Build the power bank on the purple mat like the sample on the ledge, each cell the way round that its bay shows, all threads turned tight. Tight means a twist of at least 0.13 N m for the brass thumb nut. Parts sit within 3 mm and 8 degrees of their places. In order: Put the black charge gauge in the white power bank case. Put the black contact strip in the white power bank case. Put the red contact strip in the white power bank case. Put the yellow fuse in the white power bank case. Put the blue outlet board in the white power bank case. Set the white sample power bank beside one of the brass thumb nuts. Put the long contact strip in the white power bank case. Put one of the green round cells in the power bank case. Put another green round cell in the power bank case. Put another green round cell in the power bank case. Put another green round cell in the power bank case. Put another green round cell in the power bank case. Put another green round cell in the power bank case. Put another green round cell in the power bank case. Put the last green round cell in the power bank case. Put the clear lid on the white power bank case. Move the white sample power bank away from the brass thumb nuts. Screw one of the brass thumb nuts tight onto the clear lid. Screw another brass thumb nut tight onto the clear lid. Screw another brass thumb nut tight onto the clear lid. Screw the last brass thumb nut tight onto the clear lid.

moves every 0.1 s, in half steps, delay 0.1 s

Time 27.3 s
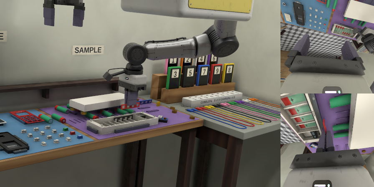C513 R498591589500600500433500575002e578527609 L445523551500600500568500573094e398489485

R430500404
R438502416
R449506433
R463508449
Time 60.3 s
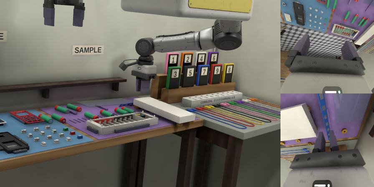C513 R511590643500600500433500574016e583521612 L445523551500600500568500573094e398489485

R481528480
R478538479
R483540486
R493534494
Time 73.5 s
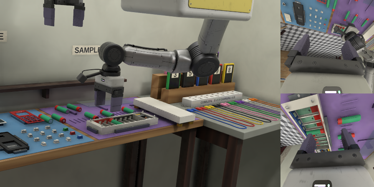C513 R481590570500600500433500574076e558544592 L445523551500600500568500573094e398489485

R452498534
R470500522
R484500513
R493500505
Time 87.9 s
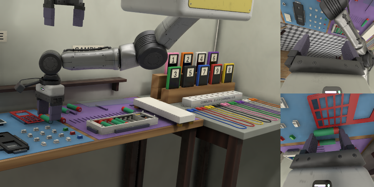C513 R434600564500600500430500571064e513538574 L445523551500600500568500573094e398489485

R502484499
R508470499
R536458493
R572454484500502500500
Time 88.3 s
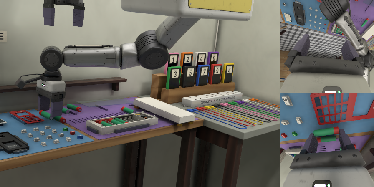C513 R435595564500600500430500571064e514538575 L445523550500600500568500573094e398489485

R603468477
R622484474499502498500
R630496472499504498500
R627502471
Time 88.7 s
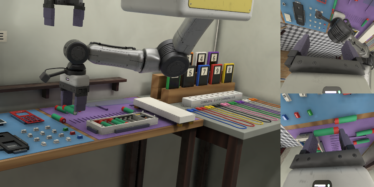C513 R457589559500600500431499573064e533544582 L445523551500600500568500573094e398489485

R613506475499502498500
R590508481
R554512488
R524518494
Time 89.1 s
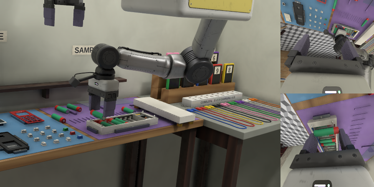C513 R479590554500600500432500574064e553548584 L445523551500600500568500573094e398489485

R506520498
R500516500
R500508500
hold
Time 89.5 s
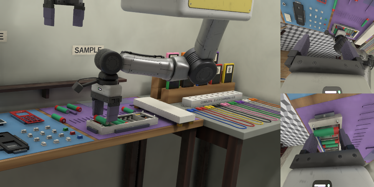C513 R481594553500600500432500574064e556549584 L445523550500600500568500573094e398489485

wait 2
R498504501
R498510501498502501500
R500512500
R502512499
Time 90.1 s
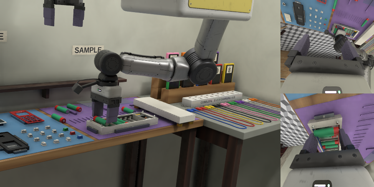C513 R480595553500600500433500574064e556549583 L445523551500600500568500573094e398489485

R500510500
R500508500
R500504500500500500510
R500502500500500500507
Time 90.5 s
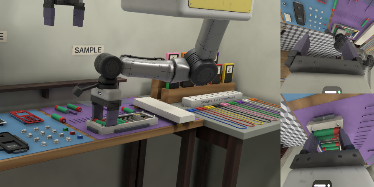C513 R480597553500600499433500574064e557550583 L445523551500600500568500573094e398489485

hold
hold
hold
R498500501500500500500
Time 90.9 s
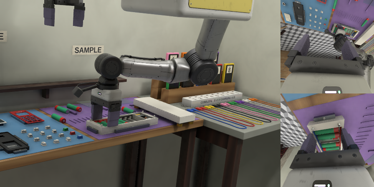C513 R481597553500600500433500574071e557550583 L445523550500600500568500573094e398489485

R500500500
hold
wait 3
R498486501
R491472504500500500507
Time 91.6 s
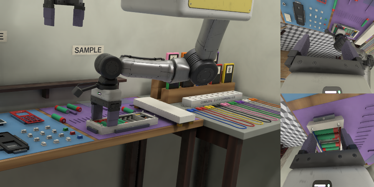C513 R480597553500600500433500574071e557550583 L445523551500600500568500573094e398489485

R459464516
R424466526
R398474536501498502500
R389486539
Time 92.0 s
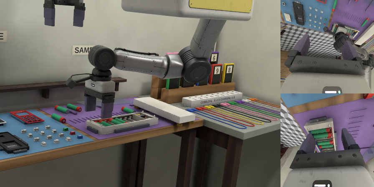C513 R475592556500600500433500574077e549548584 L446523551500600500568500573094e398489485

R396496536
R409498531
R428500525503498501500
R446500521
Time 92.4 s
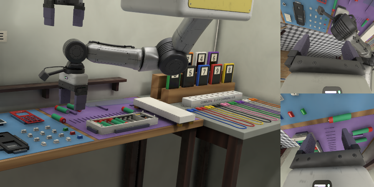C513 R450589564500600500432500574078e530543583 L445523551500600500568500573094e398489485

R467500514
R483500507
R492500501
R496500500
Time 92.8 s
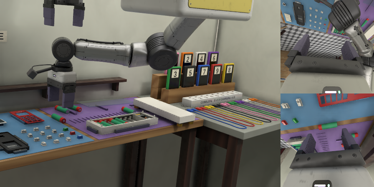C513 R442589568499600501432499573078e522540582 L445523551500600500568500573094e398489485

R498500501
hold
hold
hold
R500516500
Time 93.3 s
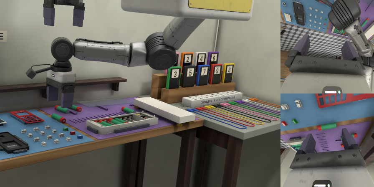C513 R441589568499600501432499573078e522539582 L445523551500600500568500573094e398489485

R500532500
R501544497
R499546498
R500536500
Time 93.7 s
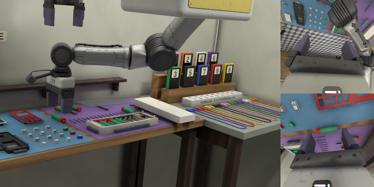C513 R441595568499600501432499573078e522540580 L445523551500600500568500573094e398489485

R500520500498500501460
R500508500498500501460
R500502500500500500460
hold
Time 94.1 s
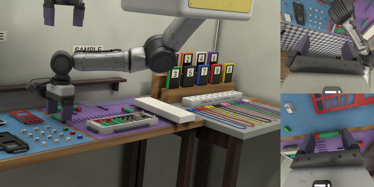C513 R441600568499600500432499573077e522541578 L445523551500600500568500573094e398489485

R500500500500500500460
R500500500500500500490
R500498500500500500490
R500486500500500500490
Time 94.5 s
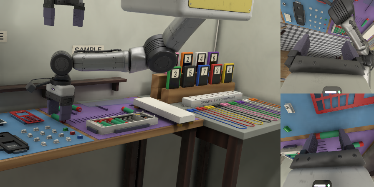C513 R441600568499600500432499573064e522541578 L445523551500600500568500573094e398489485

R506472499
R533458501
R564454503
R596466506499502498500
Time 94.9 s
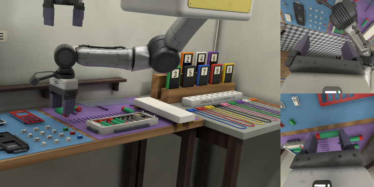C513 R446593567499600501432499573064e525541581 L445523550500600500568500573094e398489485

R617480508
R627492506
R629500505
R627502506
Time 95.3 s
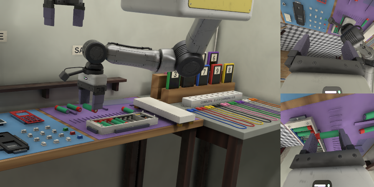C513 R470589569499600500432499574064e547545589 L445523551500600500568500573094e398489485

R622502506
R606504504499502498500
R582508504
R546514502
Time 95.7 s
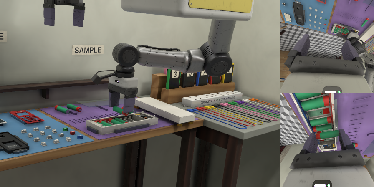C513 R495590570500600500433500574064e571543593 L445523551500600500568500573094e398489485

R518518501
R502518499
R498514501
R500508500
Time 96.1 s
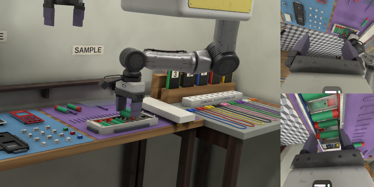C513 R499594570500600500433500574064e577542593 L445523550500600500568500573094e398489485

hold
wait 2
R498502501
R498506501
R498510501
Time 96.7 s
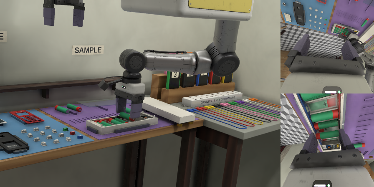C513 R499594570500600500433500574064e577542593 L445523551500600500568500573094e398489485

R500512500
R499512498
R500508500
R500506500500500500510
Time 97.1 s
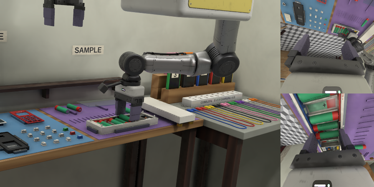C513 R498597570500600500433500574064e577543593 L445523551500600500568500573094e398489485

R500504500500500500507
hold
hold
hold
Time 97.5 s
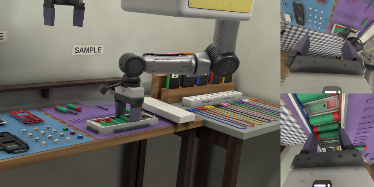C513 R498598570500600500433500574064e577543592 L445523551500600500568500573094e398489485

hold
hold
hold
R501488502
R501474508500500500507
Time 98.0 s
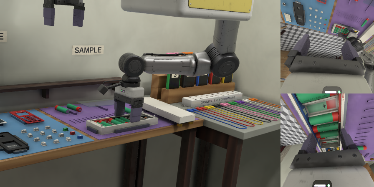C513 R498598570500600500433500574071e576543592 L445523551500600500568500573094e398489485

R500464539
R500464572
R500474600
R500486611
